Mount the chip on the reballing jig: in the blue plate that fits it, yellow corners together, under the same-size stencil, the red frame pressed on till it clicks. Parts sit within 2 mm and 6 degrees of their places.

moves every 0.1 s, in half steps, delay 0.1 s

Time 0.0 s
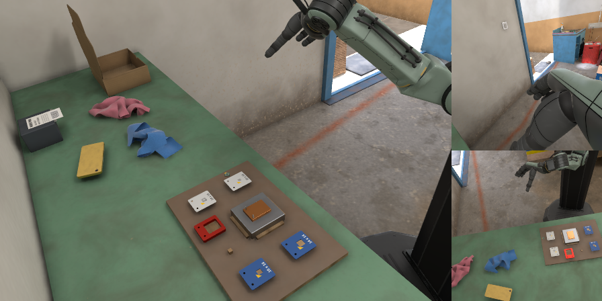C539 R532594474445570545562499578115t519487648i527625649m505626650r484626645e618605413

hold
Rm500498500
Ri497500500m500477498r500488501
Ri495500500m501448482r500451492
Ri493500499m502437455r502431465
Rm502456451r503443438
Rm502482466r504475447
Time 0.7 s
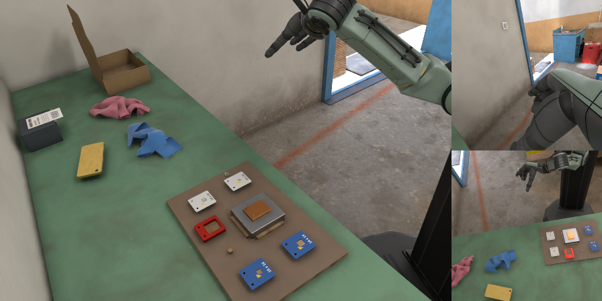C539 R532594474445570545563499578090t519487648i522623649m506570628r483574634e618605413

Rm501496487r501495472
Rm500498492
Ri500501500m500500494
R500504490t500503501i500497500m500500496
R500510476498498500500t500507501i500493500
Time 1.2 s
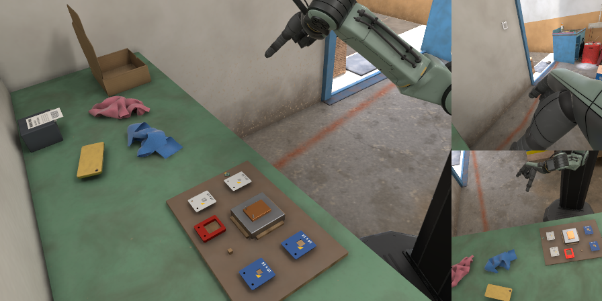C539 R532594474445570545563499578080t520487647i520621650m508552591r487548580e618605413

R497520454496492498500t500510501i500491500
R497528434492484496500t500510500i500491500
R497534424486476494500t500510500i500490500
R499536422482470492500t500510500i500490498
R496536420482468492500t500510500i500490492
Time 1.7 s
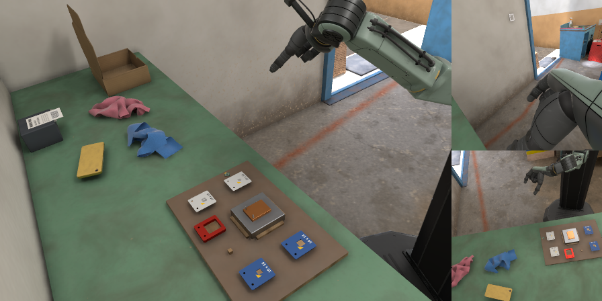C539 R531600459442574535554502584060t520501649i520607650m508553590r487548580e624605413

R494536420482468490500t500510495i501490487
R494536420482468488500t500511488i500496492
R494536418484468488500t501510484i501497492
R494538418484466488500t501506489
R494538418484466486500t500505499i501492495m500500499r500500498
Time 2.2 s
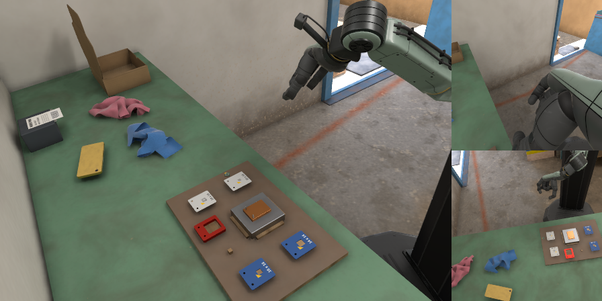C539 R530611435444582506528512595035t521519637i521593637m508553590r487548580e631604416

R492536420484468486500t500501498i500499498m500500501r500500499
R490536418486468486500t500503498i500498500m500500499
R490536418486468484500t501507497i501495500m500500496r500501497
R492536418486468484500t501499498i500501499m500500501r500500501
R492536416488466484500m500500502
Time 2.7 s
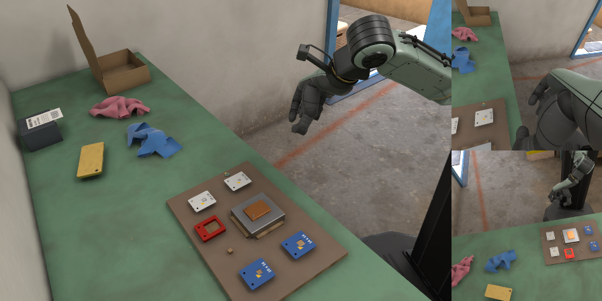C539 R529621411457588480501523597026t521525632i522587633m508553588r487548578e630604417

R490536416490466482500
R490536418490470484500
R490536420492476486500
R493528432494484490500
R495518452496490496500
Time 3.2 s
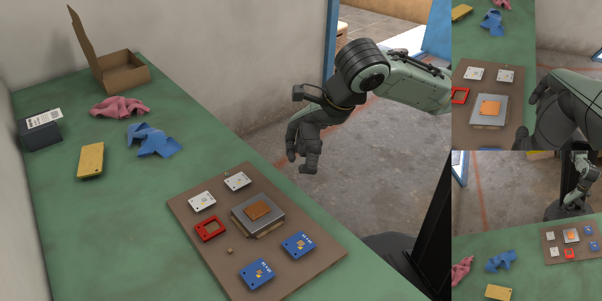C539 R528632388479591463479532592030t522522630i522590632m508553590r487548580e622605415

R498510474
hold
hold
R500500500
hold
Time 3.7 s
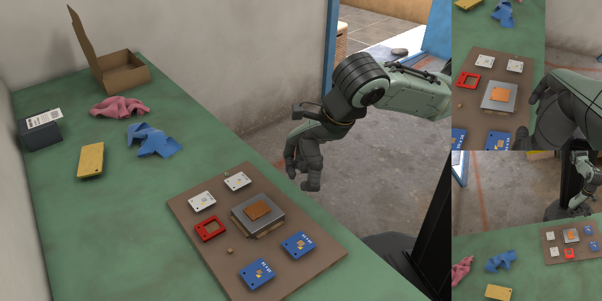C539 R527634381482590461475534591030t522522630i522590632m508553590r487548580e620605414

R500508494
R500518488
R500528480506496508500
R499536472512490518500
R501540470514486524500
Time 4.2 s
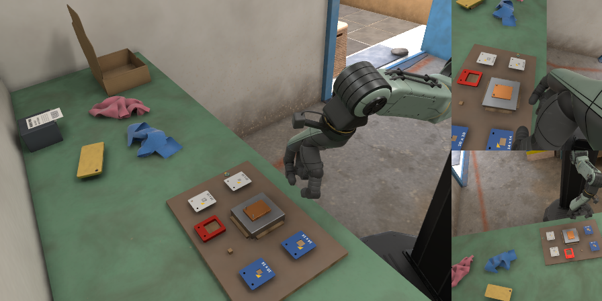C539 R527638378480591462473532591030t522522630i522590632m508553590r487548580e621605415

R501540470512486526500
R501540470512486526500
R501540470512484526500
R499542470511484528500
R501542470508486526500
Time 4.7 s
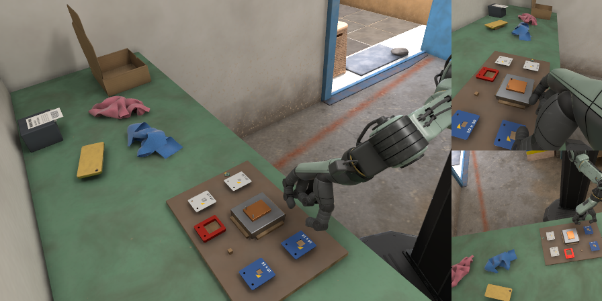C539 R526650370464589471456511589030t522522630i522590632m508553590r487548580e626604420

R501536472504490520500
R500528478
R500516486500498502500
R500506494
hold
